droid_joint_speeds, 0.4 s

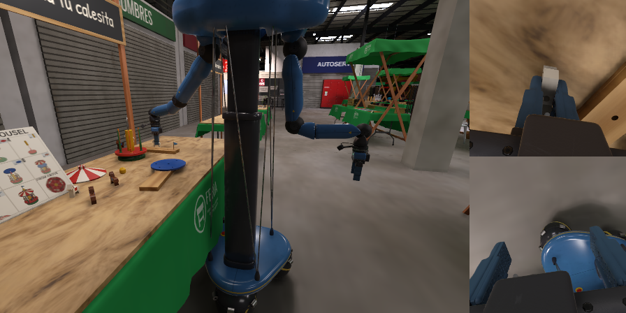R joints 96 -1 95 0 -94 4, 42 -562 771, 0 0 -100, -98 18 0, 94. L joints 64 41 38 0 -79 -132, 328 728 801, 0 0 -100, -93 -38 0, 16. Torso joints 708. Base. Camera -1096 -176 1168, 94 20 -28, 21 -98 1

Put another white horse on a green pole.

[0.00, 0.00, 0.00, 0.00, 0.00, 0.00, 0.00, -0.17, 0.02, 0.40, -0.01, -0.43, 0.70, 1.00, 0.000, 0.000, 0.000, 0.000]
